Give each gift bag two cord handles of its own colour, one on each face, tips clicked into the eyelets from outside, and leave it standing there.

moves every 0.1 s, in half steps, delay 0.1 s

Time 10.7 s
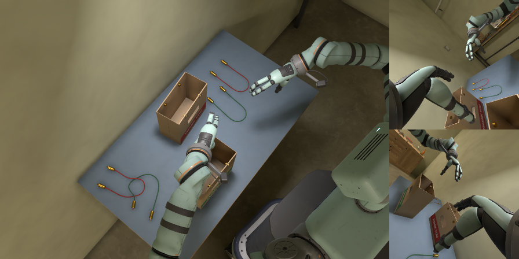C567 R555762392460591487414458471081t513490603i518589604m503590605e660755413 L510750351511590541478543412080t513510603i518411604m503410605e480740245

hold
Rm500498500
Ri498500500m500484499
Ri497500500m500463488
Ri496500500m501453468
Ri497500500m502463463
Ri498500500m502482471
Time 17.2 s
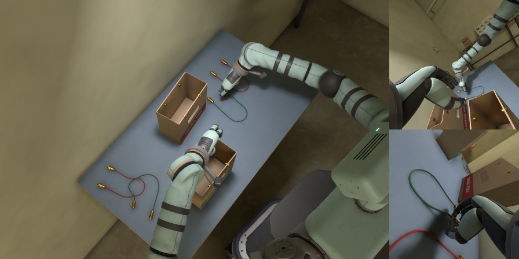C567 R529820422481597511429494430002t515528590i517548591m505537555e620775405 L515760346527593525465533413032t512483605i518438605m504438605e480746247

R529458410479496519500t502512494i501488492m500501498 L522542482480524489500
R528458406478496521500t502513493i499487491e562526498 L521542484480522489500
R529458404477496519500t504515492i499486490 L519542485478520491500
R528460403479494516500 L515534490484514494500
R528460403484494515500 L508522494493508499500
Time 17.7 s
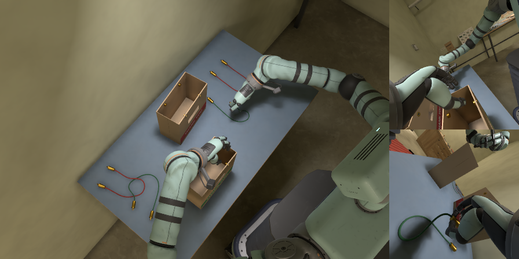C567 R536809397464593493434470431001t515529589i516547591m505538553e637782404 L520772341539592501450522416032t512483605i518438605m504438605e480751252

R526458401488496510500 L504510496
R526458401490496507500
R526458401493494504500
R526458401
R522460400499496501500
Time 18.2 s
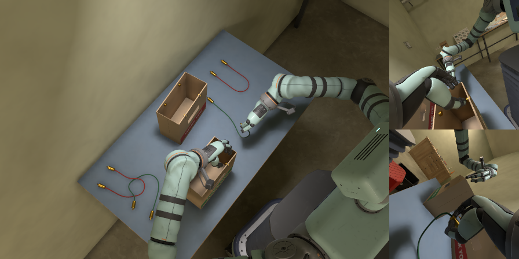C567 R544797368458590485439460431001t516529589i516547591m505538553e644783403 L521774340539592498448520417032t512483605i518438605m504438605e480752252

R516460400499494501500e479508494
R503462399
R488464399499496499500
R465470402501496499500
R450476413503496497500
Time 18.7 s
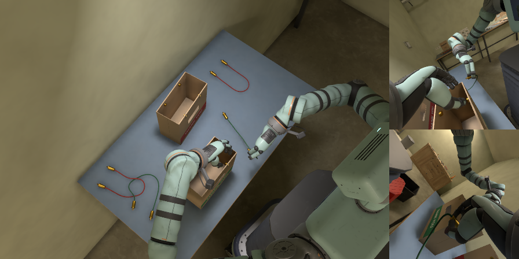C567 R543789343459590483442460429001t516529589i516547591m505538553e629785401 L521774340539592498448520417032t512483605i518438605m504438605e480752252

R448484435503498497500e408498472
R456490462e435500475
R470496488501500499500e466498487
R482498505t501513494i503486491 L504496501
R493498507t501509497i502490494m500500499
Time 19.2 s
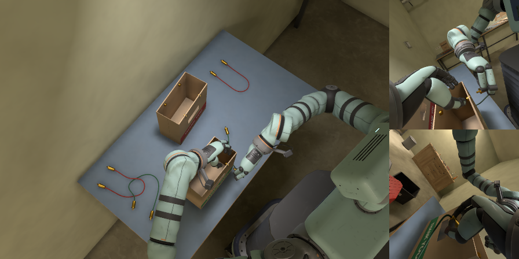C567 R531787332462591485442463428001t516529589i516547591m505538553e613784396 L521774340539592498448521417032t512483605i518438605m504438605e480752252

Rt500505498i501493496
hold
Rt501506498
Rm500500501
hold
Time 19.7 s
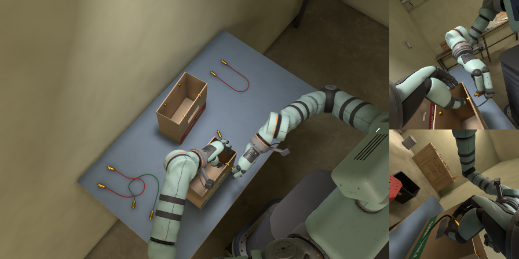C567 R530787332461591485442463428003t515527590i515547591m505538552e613784396 L521774340539592498448521417032t512483605i518438605m504438605e480752252

hold
hold
hold
hold
hold
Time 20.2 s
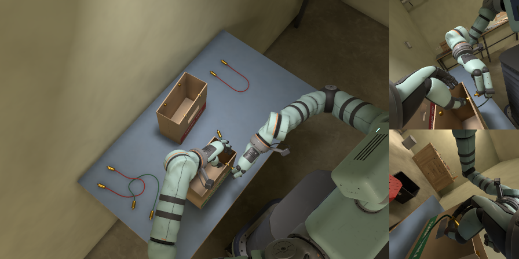C567 R530787332461591485442463428003t515527590i515547591m505538553e613784396 L521774340539592498448521417032t512483605i518438605m504438605e480752252

hold
hold
hold
R501498501499498499500 L503506500
R500498503497498497500 L503518500
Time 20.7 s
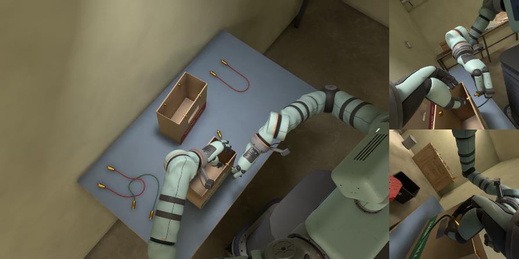C567 R530787332462591484442463428003t515527590i515547591m505538553e613784396 L521774341539592498448521417032t512483605i518438605m504438605e480752252

R500498503496498496500 L503528500499500499500
R500498503496498496500 L504532498
R500498503497498497500 L504530498
L506522497
R500496500 L507512496
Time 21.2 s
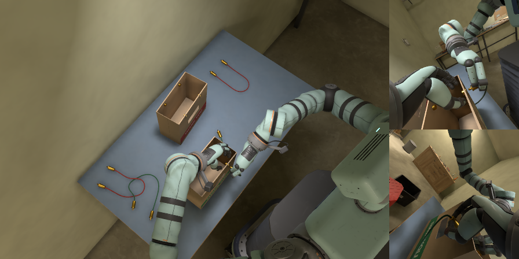C567 R530787333465592481442462428003t515527590i515547591m505538553e613783397 L521783340540592498448520417032t512483605i518438605m504438605e481757252

R499496501 L508504497
R499498504 L507500496
R499498504 L506498497
R497498503
R497496503
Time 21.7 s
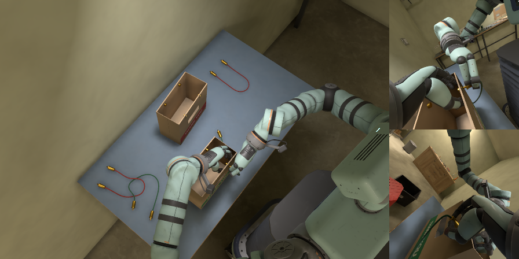C567 R529787334465592481442462428003t515527590i515547591m505538553e613782397 L522784340540592498448520417032t512483605i518438605m504438605e481758251

R499496504500496500500 L506498497
R499496504500490500500t500509496i502492495 Lt501500499
R496498504500488500500t500511495i502490494 L507498496i501501500
R495500509500488500500t500513494i503489493 Lt502501499
R495500509500488500500t500514493i502487492 L508500497t503500500
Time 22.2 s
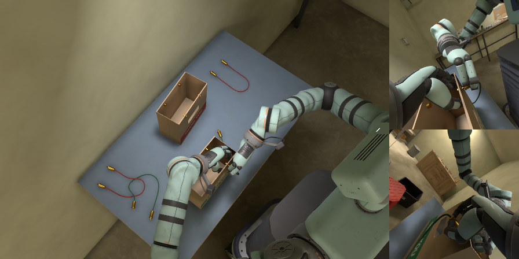C567 R528787334467592478447463424002t517528590i517547591m505538553e611781397 L522784339540592498448520417032t510483604i517438605m504438605e481757251

R495498509500488500500t500516491i502486490 Lt505500500
R495498509500490500500i504485489 L511500494t506501501
R495496509499490501500 Lt507501501
R496496510500484500500 L513502495t508501501
R499498510500482500500 Lt509501501i502501500
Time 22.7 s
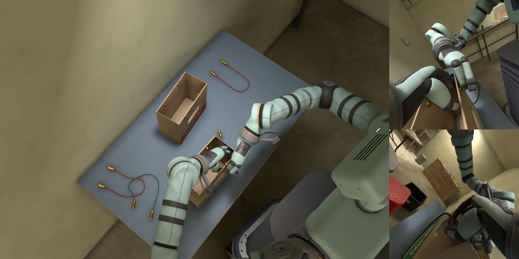C567 R527787335469591474456462419001t518529589i516547591m505538553e610779398 L522784339539592498449520417031t509482604i517438605m504438605e481757250

R496500507500496500500 Lt510501501
R493500504500512500500 L511502494t511501501i503501500
R493498502500518500500 Lt511502501
R494496500500516500500 Lt510502501i503502501
R496494504500502500500i503485490 L511500494
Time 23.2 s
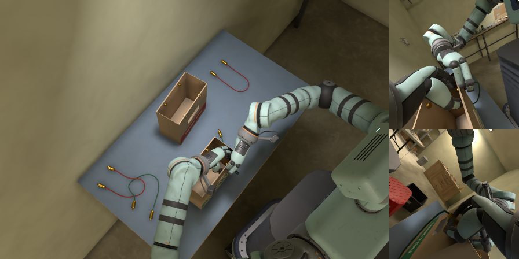C567 R526787335468591475454462420001t519529589i516547591m505538553e610779398 L522784339539592498448520417032t512483604i517438605m504438605e481757250

R499492507500488500500
R499494507500488500500
R496500507
L513502495
Li502501499
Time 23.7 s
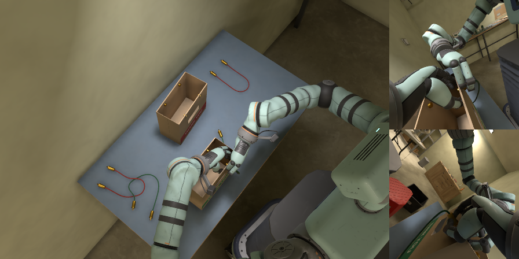C567 R527787335469591474458462418001t519529589i516547591m506538552e609779398 L522784339539592499449521417032t512483605i518439606m504438605e481757250

Lt510501500
Li503501499
hold
hold
hold
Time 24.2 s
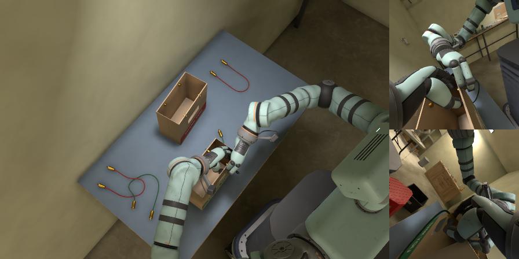C567 R526787335469591474458462418001t519529589i516547591m506538552e609779398 L522784339539592498449520417032t513483605i518438605m504438605e481757250

Lt509502499
hold
hold
Lt508502500i502500501
Lt503496500i500502500m500501500
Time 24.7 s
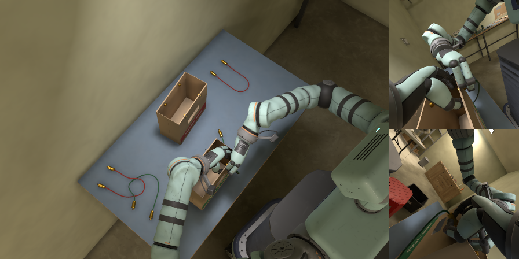C567 R526787335469591474458462418001t519529589i516547591m506538552e609779398 L522784339539592498449521417033t513484604i518438605m504438605e481758250

Lt501489499i500505499m500503499
Lt502484497i500509498m500505498
Lt503487498i501508499m500504499
Lt502495499i502507499m500501500
L508500494500502500500t502503501i502504500m500499501
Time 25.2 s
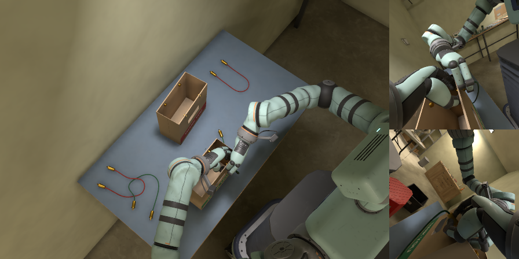C567 R526787335469591474458462418001t519529589i516547591m506538553e609779398 L523784339540592499449521417018t512472602i516440605m504443604e481758250

Lt502506501i502503500m500498501
Li502502500m500498501
Lt502506501
Lt502506502i502501500m500498500
Lt502506502
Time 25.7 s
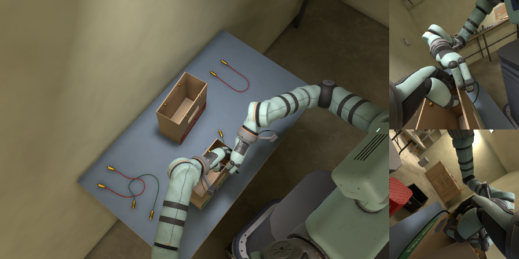C567 R526787336469591474458462418001t519529589i516547591m506538553e609779398 L523784339540592499449521417023t511475603i516439605m503440605e482758250

hold
Li502501500
Lt502504501
hold
Li502500500
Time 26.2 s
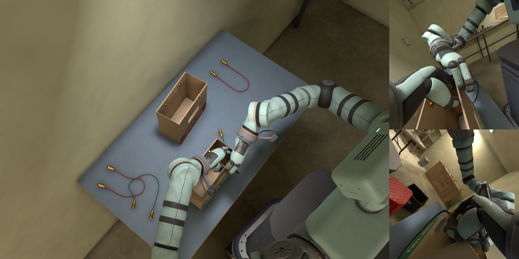C567 R526787336469591474458462418001t519529589i516547591m506538553e609778398 L523784339540592499449521417026t510478604i516439605m503439605e482758250

Lt503504500
hold
hold
Lt503504501
hold
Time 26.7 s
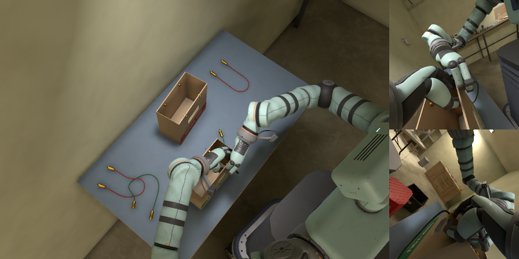C567 R526787336469591474458462418001t519529589i516547591m506538553e609778398 L523784339540592499449521417027t510479603i516439605m503439605e482758250

hold
hold
hold
hold
hold
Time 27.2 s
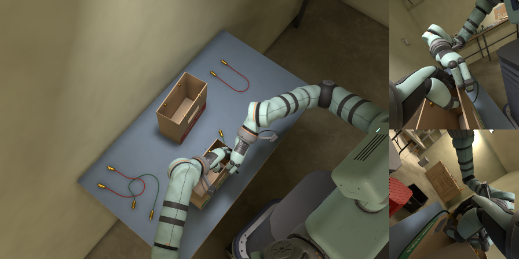C567 R526787336469591474458462418001t519529589i516547591m506538553e609778398 L523784339539592499449521417028t510479604i515438605m503439605e482758250

hold
hold
hold
hold
hold
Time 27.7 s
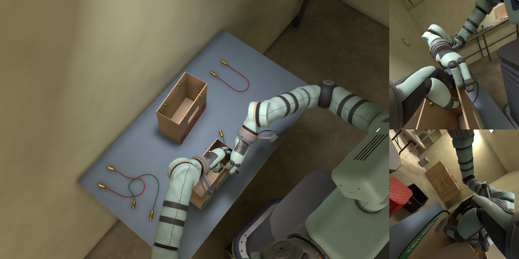C567 R526787336469591474458462418001t519529589i516547591m506538553e609778398 L523784339539592499449521417028t510479604i515438605m503439605e482758250

hold
hold
hold
hold
hold
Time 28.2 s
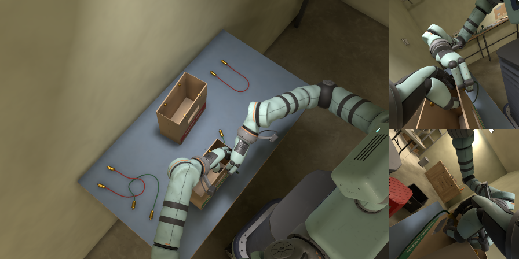C567 R526787336469591474458462418001t519529589i516547591m506538553e609778398 L523784339539592499449521417028t510479604i515438605m503439605e482758250

hold
hold
hold
hold
hold
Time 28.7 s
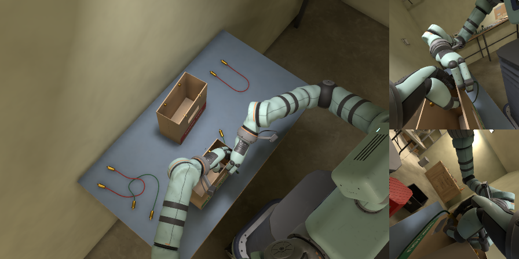C567 R526787336469591474458462418001t519529589i516547591m506538553e609778398 L523784339539592499449521417028t510479604i515438605m503439605e482758250

hold
hold
hold
hold
hold
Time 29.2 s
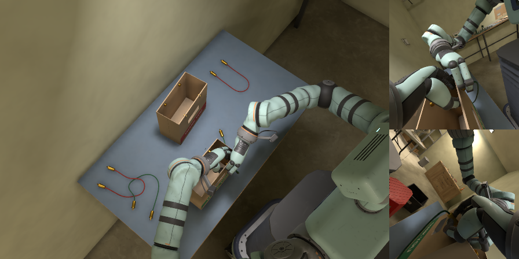C567 R526787336469591474458462418001t519529589i516547591m506538553e609778398 L523784339539592499449521417028t510479604i515438605m503439605e482758250

hold
hold
hold
hold
hold
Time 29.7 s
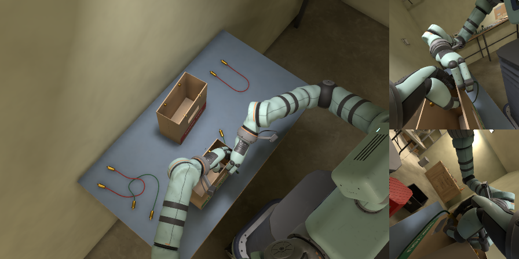C567 R526787336469591474458462418001t519529589i516547591m506538553e609778398 L523784339539592499449521417028t510479604i515438605m503439605e482758250

hold
hold
hold
hold
hold
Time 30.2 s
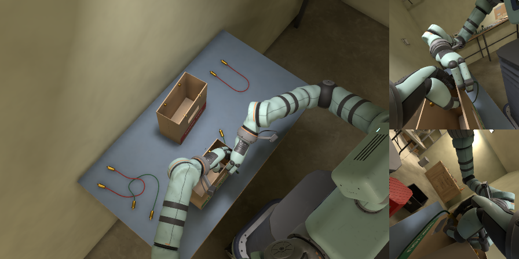C567 R526787336469591474458462418001t519529589i516547591m506538553e609778398 L523784339539592499449521417028t510479604i515438605m503439605e482758250

hold
hold
hold
hold
R499498504499502499500t498517490i503484489
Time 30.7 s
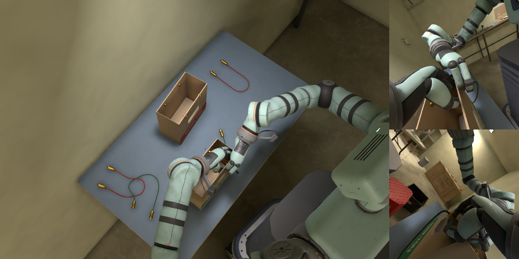C567 R526787336469591474458462418001t519529589i516547591m506538553e609778398 L523784339539592499449521417028t510479604i515438605m503439605e482758250

R497498503499504499500
R496498504500506500500 L511500497
R496498504500506500500 L513500495
R496498504
R493500504500504500500
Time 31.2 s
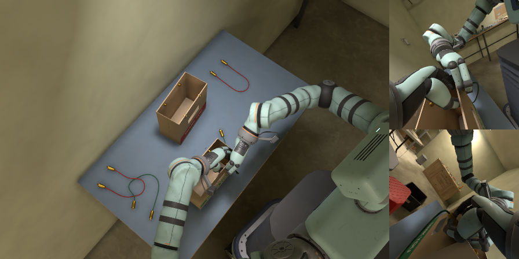C567 R526787335468591475454462420001t519529589i516547591m506538552e610779398 L523784339539592499449521417028t509480604i515439605m503439605e482757250

R493500504500504500500 L511502494
R496500504499504499500
R497500506499500499500
R497498506500496500500
R497498506500496500500
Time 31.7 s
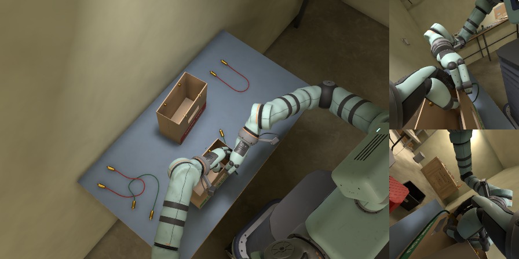C567 R526787335468591475453462420001t519529589i516547591m506538552e610779398 L523784339539592499449521417028t508479604i515439605m503439605e482757250

hold
hold
R497498509501490499500
R499498510501484499500
R496500507499496499500
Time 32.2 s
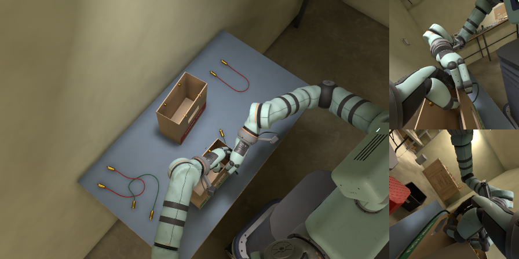C567 R526787336469592474457463418001t520529589i516547591m506538552e609778398 L523784339539592499449521417028t508479604i515438605m503439605e482757250

R493502504499510499500 L514500494
R492500503499516499500
R492498503500516500500
R495496506500502500500
R497494509499488499500 L514502494
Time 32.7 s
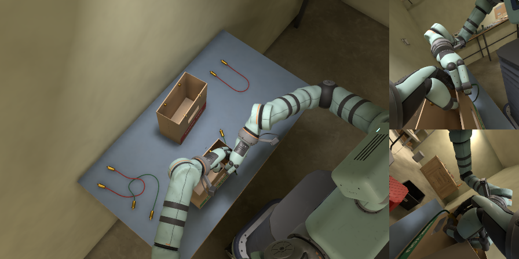C567 R525787335466591477450462422001t520529589i516547591m506538552e610779398 L523784339539592499449521417028t507480603i515439605m503439605e482757250

R496496510499488499500
R496500507
hold
hold
hold
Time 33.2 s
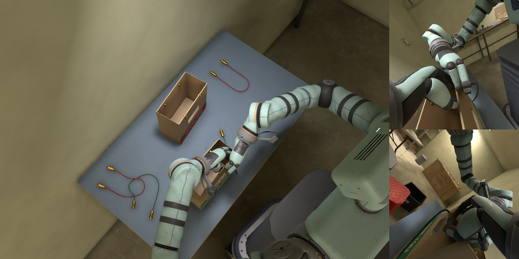C567 R525787335468591475455462419001t520529589i516547591m506538552e609778398 L523784339539592499449521416028t508479604i515439605m503439605e482757249

hold
hold
hold
hold
hold
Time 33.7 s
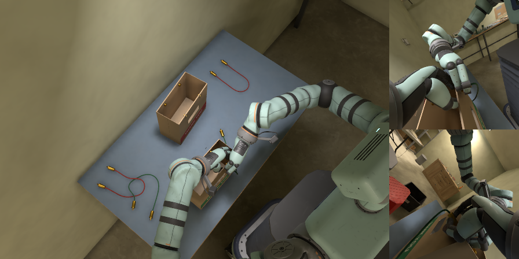C567 R525787336468591475455462419001t520529589i516547591m506538552e609778398 L523784339539592499449521416028t508479603i515439605m503439605e482757249

hold
hold
hold
hold
hold
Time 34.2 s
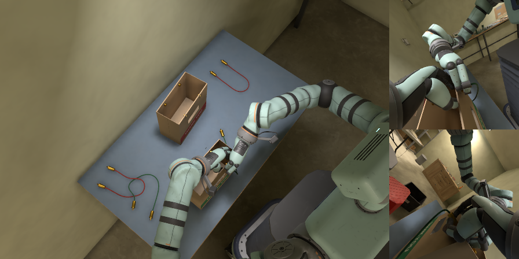C567 R525787336468591475455462419001t520529589i516547591m506538552e609778398 L523784339539592499449521416028t508479603i515439605m503439605e482757249

hold
hold
R496500507500496497500
R496500507500494497500
R495500509500494500500
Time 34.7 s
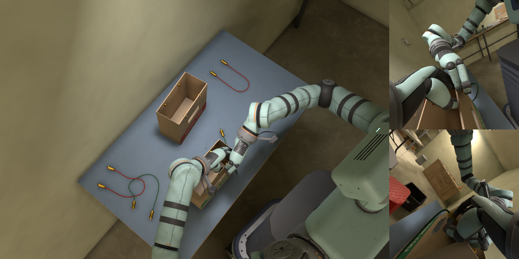C567 R526787336469591474456462419001t520529589i516547591m506538552e609778398 L523784339539592499449521416028t508479604i514438605m503439605e482757249

L515500492
R495502509500494497500
R495500509500492497500
R495500509499494499500
R495500509499494499500
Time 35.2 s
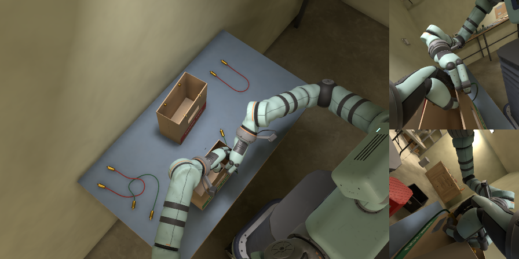C567 R526787336469591474459462417001t521530589i516547591m506538552e609778398 L523784339539592499450521416028t508479604i514438605m503439605e482757249

R495500509499498499500
hold
R493500507500500497500
hold
hold
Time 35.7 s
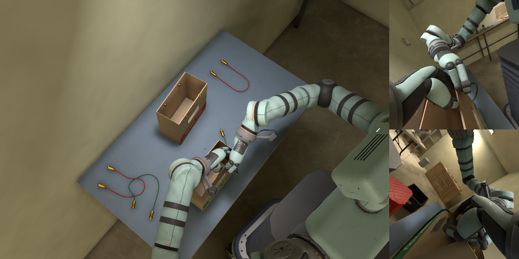C567 R525787336469591474458462417001t521530589i516547591m506538552e609777398 L523784339539592499450521416028t508479604i514438605m503439605e482757249

R496500507
hold
L515500492
hold
hold
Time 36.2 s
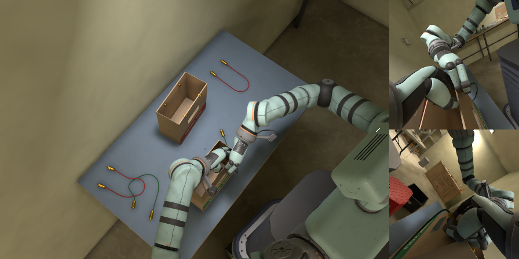C567 R526787336469591474458462417001t521530589i516547591m506538552e609778398 L523784339539592499450521416028t508479604i514438605m503439605e482757249

hold
hold
hold
hold
hold
